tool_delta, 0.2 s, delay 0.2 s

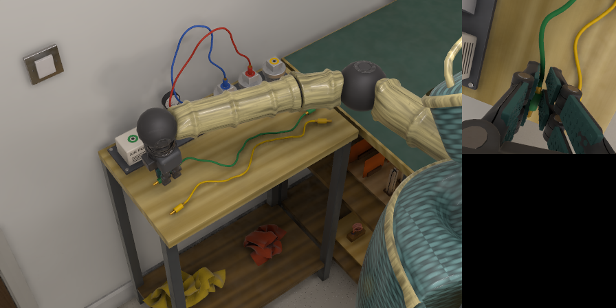R -182 1315 1063, 0 97 25, 59 20 -78, 12. Camera 1389, -2 76 65, 100 2 0

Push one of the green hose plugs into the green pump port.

R507481478523514477489
